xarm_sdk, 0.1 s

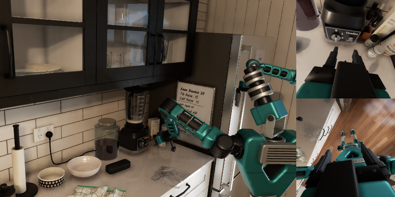R 283 21 439, 0 0 -100, 0 -100 0, 94. L 546 467 94, 64 49 -59, 63 -78 4, 48. Camera -1004 685 781, 96 -10 -25, -9 -99 6
right.set_servo_cartesian([282.8, 21.5, 439.3, -179.9, 0.0, 0.0])
right.set_gripper_position(850)
left.set_servo_cartesian([546.3, 467.2, 93.7, 176.5, -53.6, 41.7])
left.set_gripper_position(432)

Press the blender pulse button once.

right.set_servo_cartesian([283.0, 21.4, 439.3, -179.9, 0.0, 0.0])
left.set_servo_cartesian([547.0, 455.4, 72.9, 179.8, -52.1, 35.5])
